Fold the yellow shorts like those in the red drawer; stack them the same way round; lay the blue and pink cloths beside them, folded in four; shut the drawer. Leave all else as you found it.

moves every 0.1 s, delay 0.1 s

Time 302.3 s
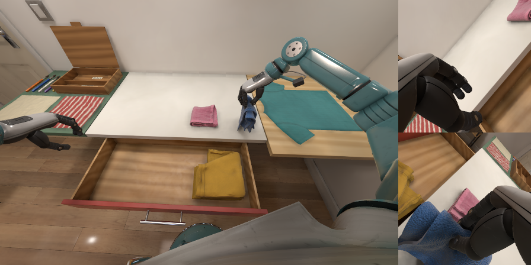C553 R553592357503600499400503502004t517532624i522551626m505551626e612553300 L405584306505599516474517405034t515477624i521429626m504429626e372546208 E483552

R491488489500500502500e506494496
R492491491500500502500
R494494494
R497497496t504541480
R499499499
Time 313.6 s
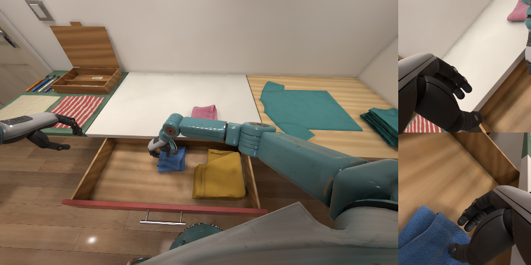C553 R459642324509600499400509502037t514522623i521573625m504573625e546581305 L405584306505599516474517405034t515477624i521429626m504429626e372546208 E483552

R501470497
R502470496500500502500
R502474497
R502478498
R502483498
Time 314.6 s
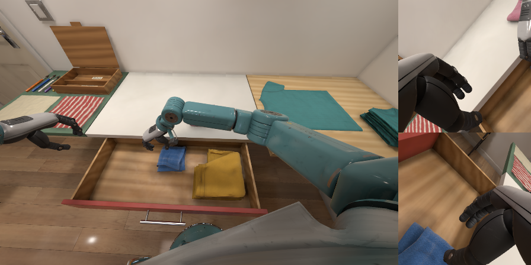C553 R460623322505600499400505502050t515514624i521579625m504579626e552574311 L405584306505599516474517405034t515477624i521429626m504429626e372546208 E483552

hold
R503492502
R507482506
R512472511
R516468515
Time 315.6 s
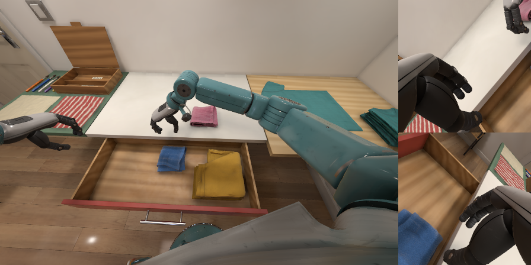C553 R472606334505600500400505504050t515514624i521579625m504579626e561566315 L405584306505599516474517405034t515477624i521429626m504429626e372546208 E483552

R525495531500501499500
R526496533500501499500
R526497534500501499500
R526497534500501499500e507490503
R525498534500502499500e505490503
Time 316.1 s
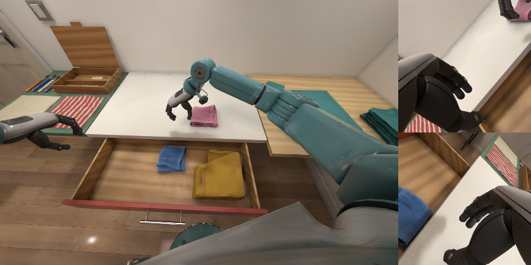C553 R485604351506600499400506505050t515514624i521579625m504579626e566563316 L405584306505599516474517405034t515477624i521429626m504429626e372546208 E483552

R524502533e501493502
R522505530500501499500
R518510526500501499500
R514513522
R511513517501501499500
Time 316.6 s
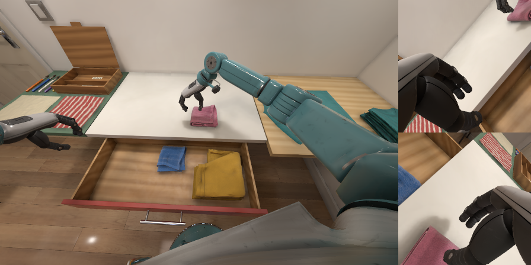C553 R497606367508600499401508508050t515514624i521579625m504579626e566560317 L405584306504599516474517405034t515477624i521429626m504429626e372546208 E483552

R508510512
R504505506
hold
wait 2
R500504501
R499509501
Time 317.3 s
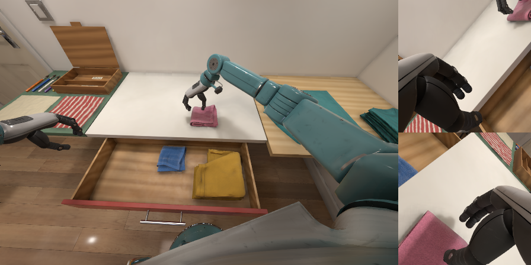C553 R499609371508600499401508508050t515514624i521579625m504579626e564560317 L405584306505599516474517405034t515477624i521429626m504429626e372546208 E483552

R498515501500500499500
R497519502
R497519502
R498515502
R499511501500500499500
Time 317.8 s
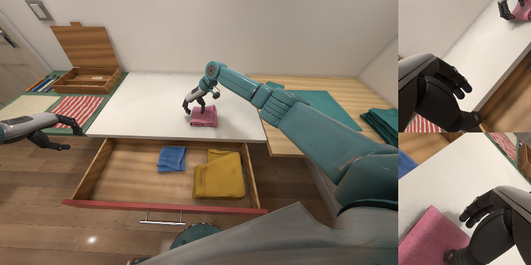C553 R499617372509600499401509508050t515514624i521579625m504579626e560562317 L405584306505599516474517405034t515477624i521429626m504429626e373546208 E483552

R499508500
R499505500
hold
hold
hold
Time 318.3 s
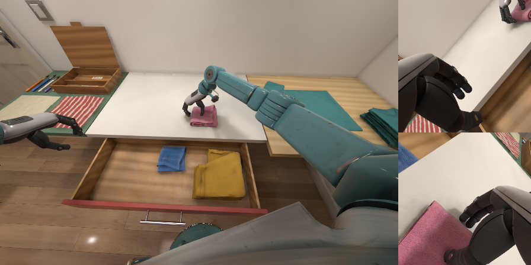C553 R498621372510599499401510508050t515514624i521579625m504579626e558563316 L405584306505599516474517405034t515477624i521429626m504429626e372546208 E483552

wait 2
R500502500
R501504500
R501506500
R500506500
R500506500
R501506500
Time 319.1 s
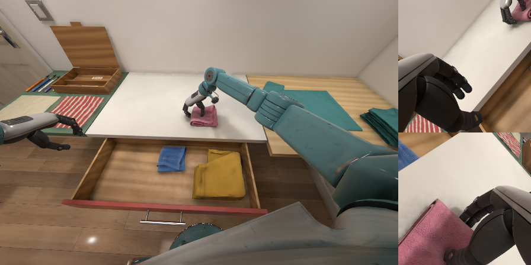C553 R498622372510599499401510508050t515514624i521579625m504579626e558564316 L405584306505599516474517405034t515477624i521429626m504429626e372546208 E483552

Rt500501501
R501505500
R501506500
hold
R502506500t500502500
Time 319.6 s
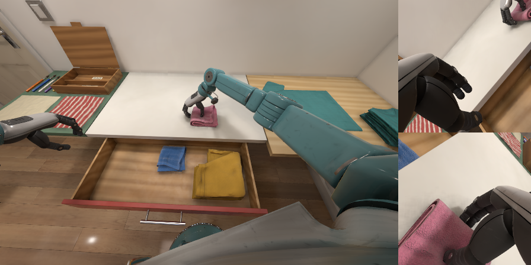C553 R498623372510599500401510508051t515513625i521579625m504579626e557564316 L405584306505599516474517405034t515477624i521429626m504429626e372546208 E483552

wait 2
Rm500499500
R503505500t500507499i500496500m500497499
Rt500502500i500498500m500497500
R503505500499500500500t500505500i500496500m500497500
Ri500495500m500495500
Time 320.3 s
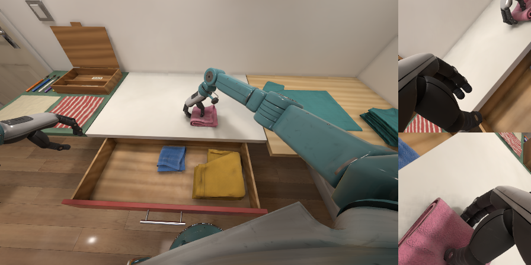C553 R498623372511599499401511508047t515515624i521577625m504576625e557564316 L405584306505599516474517405034t515477624i521429626m504429626e372546208 E483552

R503505500t500504500
R503504500500500500500t500505500i500495500m500495500
R503505500i500496500
R503505500500500499500t500505500i500495500m500495500
hold
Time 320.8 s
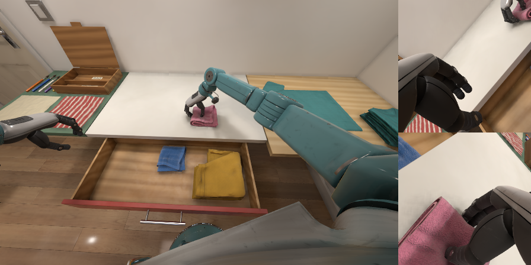C553 R499623372512599499401512508037t515518624i521570625m505570625e557564316 L405584306505599516474517405034t515477624i521429626m504429626e372546208 E483552

R503505499500500499500t500510500i500495500m500495500
R503505499499500499500t500510498i500494498m500497499
R502505500499500499500t502525493i500484495m500492497
R501505500499500498500t504538485i499477491m500487495
R501505499500500498500t504535486i499480492
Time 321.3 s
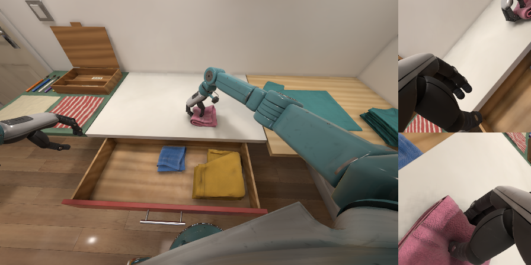C553 R500623372515599499402515508014t516531622i521558623m505562623e557563316 L405584306505599516474517405034t515477624i521429626m504429626e372546208 E483552

R501504499500500498500t504529487i499483493m500491497
Rt504530487i500482493
R502505500t504531486i500480492m500491497
R503505500i498479491m500490497
R503505499t503533484m501489496
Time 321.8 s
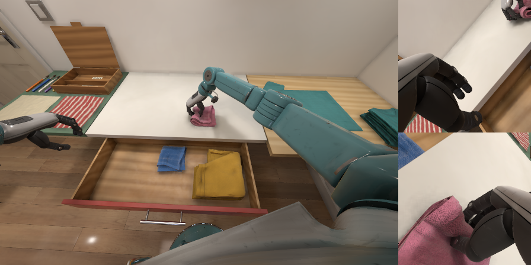C553 R501623372517598499402517508007t516535622i522556624m504556623e556563316 L405584306505599516474517405034t515477624i521429626m504429626e372546208 E483552

Ri499477489m501489496
R504505501t505534484
Ri500476489m500489495
hold
Rt505535483m501488495
Ri499475488
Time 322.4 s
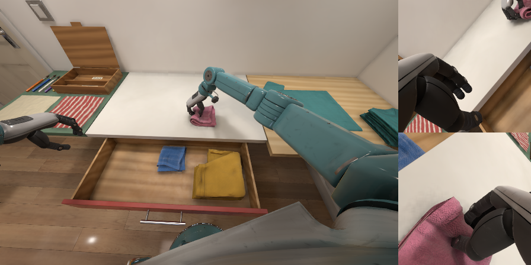C553 R501623372517599499402517508006t515535623i520556624m503555624e557563316 L405584306505599516474517405034t515477624i521429626m504429626e373546208 E483552

Rm502488495
R501500500500500500500t505536482m501487494
R503498500i498475488
R507494499500500501500t505537482
R508486499500500502500t505538481i498475487m500487494
R508477498500500502500i498475487
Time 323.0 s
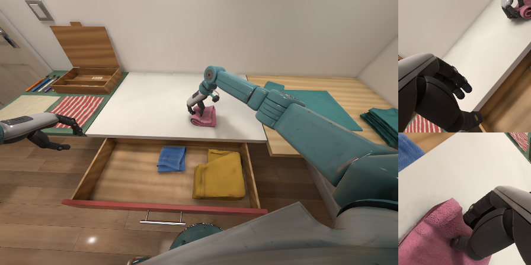C553 R502621372516599499402517508006t515534624i521554625m504554624e559563316 L405584306505599516474517405034t515477624i521429626m504429626e373546208 E483552

R505472498500500503500i498474487m501487494
R503470498500500504500t505539481
R502470497500499504500m503487494
R501470497500499504500t505540480i498473486
R501473496500500504500m504486493
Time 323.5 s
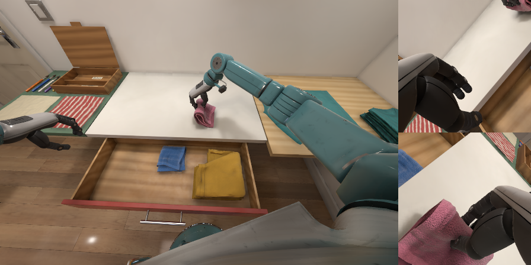C553 R504608371511599499401511508005t515534624i521554626m501553625e567560317 L405584306505599516474517405034t515477624i521429626m504429626e372546207 E483552

R501474494500500504500t505540480i498472486
R499476490500499504500
R496478486500499503500t505541479
R492480480500499503500i498472485m504486492e513496499
R491483476500499503500
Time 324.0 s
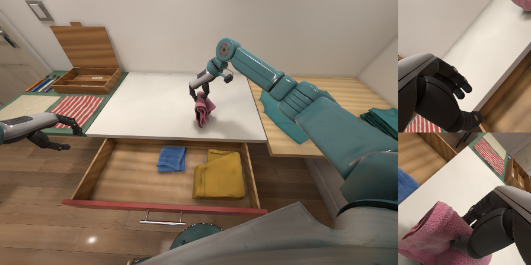C553 R503594366504600500400504507005t515534624i521554626m501552625e573558317 L405584306505599516474517405034t515477624i521429626m504429626e372546208 E483552

R491489475m503485492
R493496475500499501500t505541479i497471485
R493499475500499501500
R493501475
R493501475
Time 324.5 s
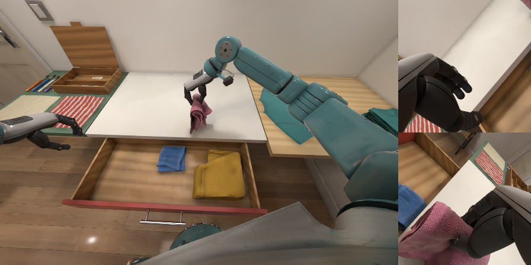C553 R499589354501600501400501505005t516534624i522554626m504553626e580559316 L405584306505599516474517405034t515477624i521429626m504429626e373546207 E483552

R494501474
R494502473499499500500
R494503473
R494504472
R494505471
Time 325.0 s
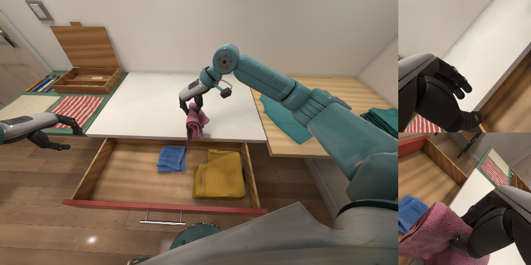C553 R496590340500600500400500505005t516533625i522554626m504553626e583561314 L405584306505599516474517405034t515477624i521429626m504429626e372546208 E483552

R495505474
R496505478500499500500
R497505483
R498503487t504542479
R499501493
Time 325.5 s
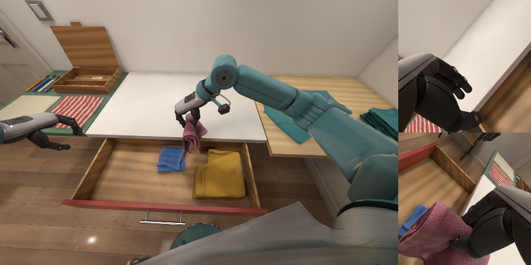C553 R494593327501600500400501504005t516533625i522554626m504553626e584564313 L405584306505599516474517405034t515477624i521429626m504429626e372546208 E483552

hold
Rm501484491
Rt504542478
hold
R500500500
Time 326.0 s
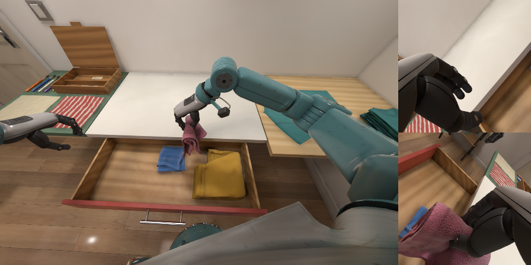C553 R494593325501600500400501504005t516534625i522554626m503553626e585564312 L405584306505599516474517405034t515477624i521429626m504429626e372546208 E483552

hold
Ri496470484
hold
hold
hold
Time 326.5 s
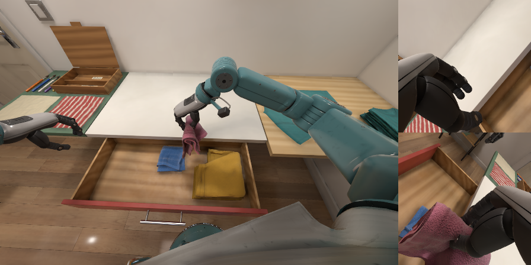C553 R494593325501600500400501504005t516534625i522554626m503553626e585564312 L405584306505599516474517405034t515477624i521429626m504429626e372546208 E483552

hold
hold
hold
hold
hold
R498501493
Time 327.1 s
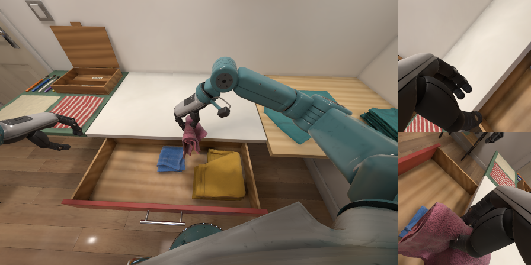C553 R494593326501600500400501504005t516534625i522554626m503553626e585564312 L405584306505599516474517405034t515477624i521429626m504429626e372546208 E483552

R497503486e501500500
R495506478
R495508473
R495510470
R495511471
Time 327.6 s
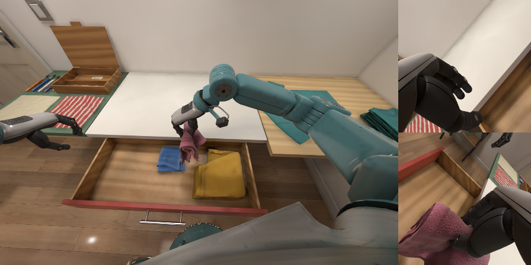C553 R492595317501600500400501504005t516534625i522554626m503553626e585566312 L405584306505599516474517405034t515477624i521429626m504429626e372546207 E483552

R496513473
R497515475
R498515477500500501500
R499516478
R500517479
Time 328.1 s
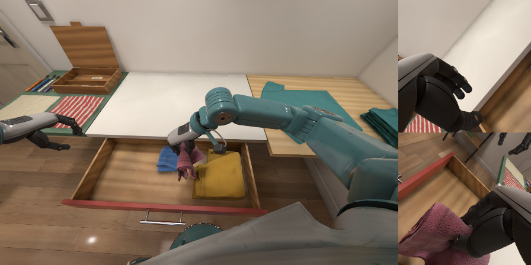C553 R490602303500600500400500504005t516534625i522554626m503553626e584571310 L405584306505599516474517405034t515477624i521429626m504429626e372546207 E483552

R500520481
R501523482
R502524483
R503523486
R503521490
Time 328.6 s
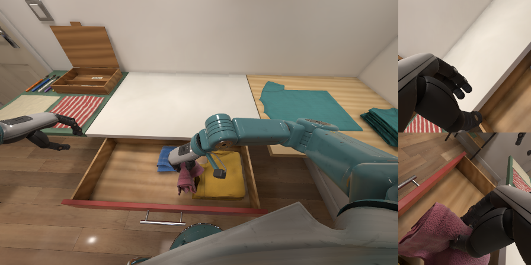C553 R490613293500600500400500504005t516534625i522554626m503553626e585579305 L405584306505599516474517405034t515477624i521429626m504429626e372546207 E483552

R502516493
R502513495
R501511497500500499500
R500511498
R498514498500500498500
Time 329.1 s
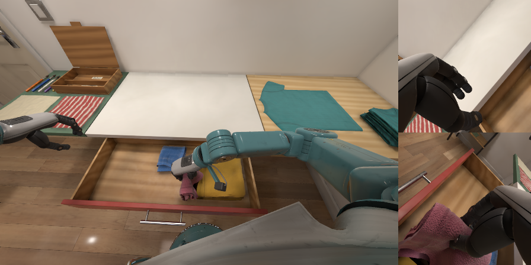C553 R492621290500600500400500504005t516534625i522554626m503553626e586583301 L405584306505599516474517405034t515477624i521429626m504429626e372546208 E483552

R496517498500500497500
R495516498500500497500
R494513499500500497500
R492510499500500497500
R488507499500500497500
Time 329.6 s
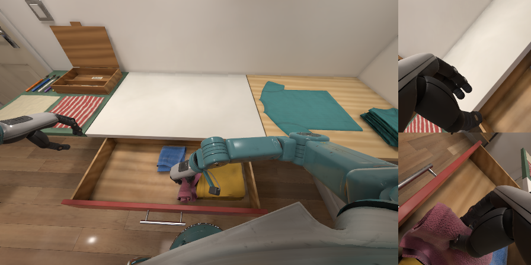C553 R490629289505600500400505504005t516533625i522554626m503552626e583586300 L405584306505599516474517405034t515477624i521429626m504429626e372546207 E483552

R484505499500500497500
R481505499500500497500t505543478
R480505499500500497500
R481506500500500497500
R483507500500500497500e479499502
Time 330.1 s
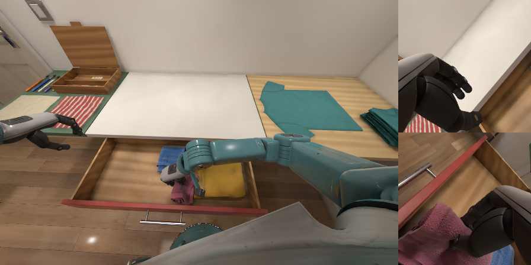C553 R482632288510599500401510504005t516533625i522553626m503552626e572588301 L405584306504599516474517405034t515477624i521429626m504429626e372546208 E483552

R485508500500500498500
R485509500500500498500
R486512500500500498500
R488511500500500498500
R491509500500500498500
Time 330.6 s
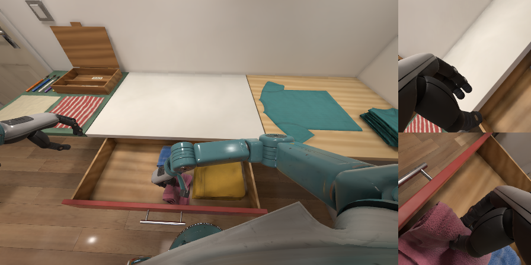C553 R474637288515599499401515504005t516533625i522553626m503552626e561589301 L405585306505599516474517405034t515477624i521429626m504429626e372546208 E483552

R493507500
R495505500
R497503500
R499501500
hold
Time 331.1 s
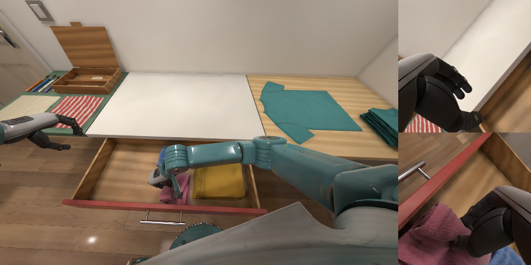C553 R470641288517599499402517504005t516533625i522553626m503552626e557590300 L405584306505599516474517405034t515477624i521429626m504429626e372546208 E483552

hold
R499502500
R497504501500500499500
R495507501
R494508502
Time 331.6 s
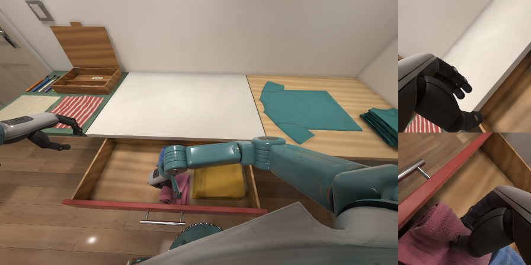C553 R469642288517598499402517504005t516533625i522553626m503552626e557590299 L405584306505599516474517405034t515477624i521429626m504429626e372546208 E483552

R494510502500499500500
R495510501
R496510500
R497510500
R498510500
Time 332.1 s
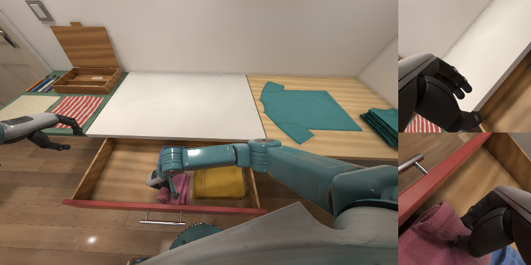C553 R467647289518598499402518503005t516533625i522553626m503552626e554591298 L405584306505599516474517405034t515477624i521429626m504429626e372546208 E483552

R498509500
R499507500
R500505500
hold
hold
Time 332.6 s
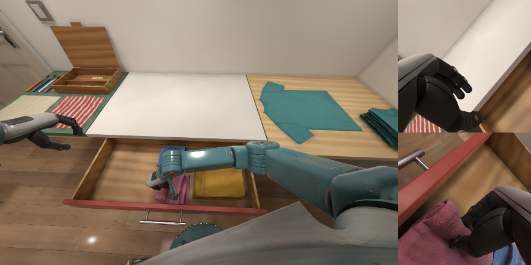C553 R466650289517598499402517503005t516533625i522553626m503552626e553592297 L405584306505599516474517405034t515477624i521429626m504429626e372546208 E483552

hold
R501503501
R501504501t504540481i497475487m502488493
R500504501500501501500t501527491i498486494m502494496
R499504502500501502500t500506498i499503498m502506499
R498503502501501503500t499506499i500502499m502503499
R496502501501500503500t499500499i500506498m501507499
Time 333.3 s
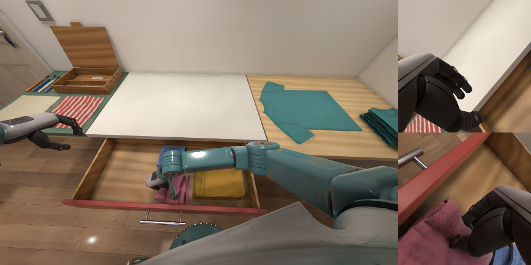C553 R465650289516599499401516504009t516533625i521557626m504557626e553593296 L405584306505599516474517405034t515477624i521429626m504429626e372546208 E483552

R496502501500500503500t499503499i500502499m501503499
R496501501500500503500t499498498i500507498m501508499
R496499500t499501498i500504499m500505499
R496494500500500502500t500495498i500509499m500509499
R496488501i500504501m500504501
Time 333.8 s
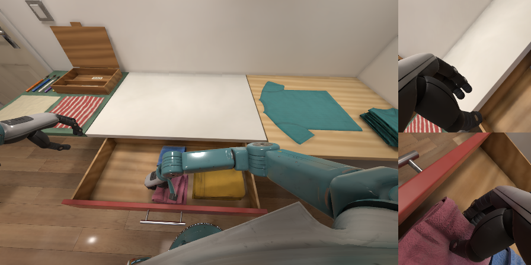C553 R463650289512599500401512504021t514530624i521565624m505565624e553593296 L405584306505599516474517405034t515477624i521429626m504429626e372546208 E483552

R497480501500501502500t500489500i500507501m500507501
R497474501500501502500t500487501i500510501m500510501
R498472503500501502500
R500472504500502502500
R502472504e503490510
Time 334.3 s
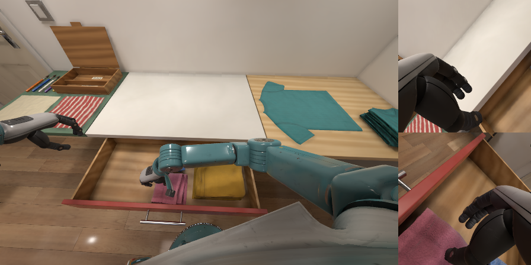C553 R461638290508600500400508505048t515515624i521578625m505578625e553591298 L405584306505599516474517405034t515477624i521429626m504429626e372546208 E483552

R503472506500502501500e504489511
R505472507500502502500
R507473508500502502500
R507476508500502501500
R507480508500502501500
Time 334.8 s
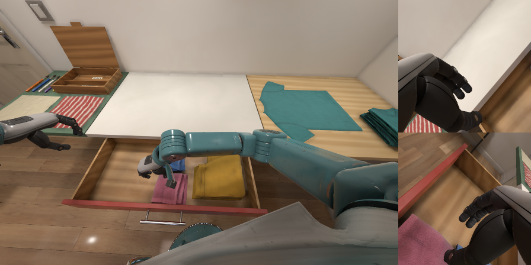C553 R464624294505600500401505509050t515514624i521579625m505579625e556586303 L405584306505599516474517405034t515477624i521429626m504429626e372546208 E483552

R506484506
R505489504500501500500
R503494503
hold
hold
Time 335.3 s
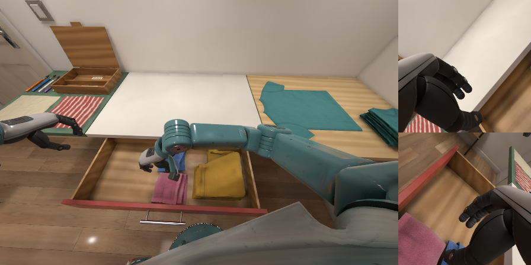C553 R466617296504600500401504511050t515514624i521579625m505579625e558583305 L405584306505599516474517405034t515477624i521429626m504429626e372546208 E483552

hold
hold
hold
R499501499
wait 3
R500505496500500501500t501504500i500498500m500499500
R499511492500499501500t501510499i500494499m500497499
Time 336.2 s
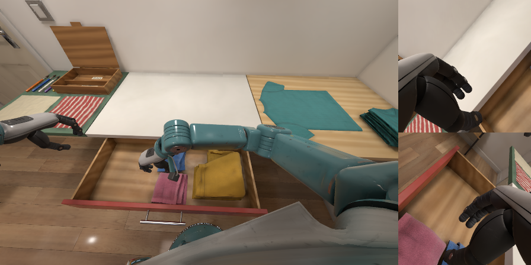C553 R466618296504600500401504511050t515514624i521579625m505579625e558584305 L405584306505599516474517405034t515477624i521429626m504429626e372546208 E483552

R498518489500498501500t500505500i500496500m500495500
R497523487500498501500t500509499i500494499m500496499
R498526487500498501500t500499501i500500501m500499501
R498526488500498502500t500502500i500496500m500495500
R499527489500498502500t500502501
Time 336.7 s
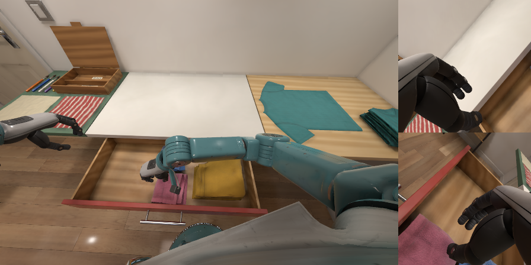C553 R465629290502600500400502508037t515522624i521573625m505575625e559589301 L405584306505599516474517405034t515477624i521429626m504429626e372546208 E483552

R500527491500498502500i500495500m499495500
R500527493500497501500t500503500i500496500m499495500
R500527495500498501500t500504500i500496500m500495500
R501525497t500502500i500499500m500499500
R502521498t501512497i499493498m500497498
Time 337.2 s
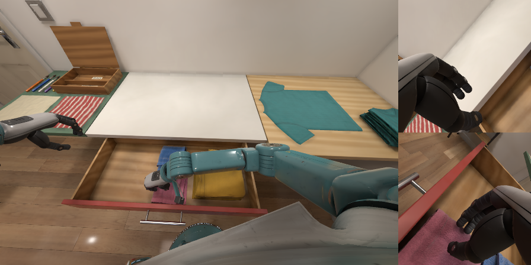C553 R465643286500600500400500504025t516527624i521566625m504566625e560594296 L405584306505599516474517405034t515477624i521429626m504429626e373546208 E483552

R502516499t499501500i500499500m500498500
R502511499t500505499i500497500m500498500
R503506500t501511497i500494498m500496499
R504503500t502518494i499489497m500494498
R505502500t501512496i500492498e504498503
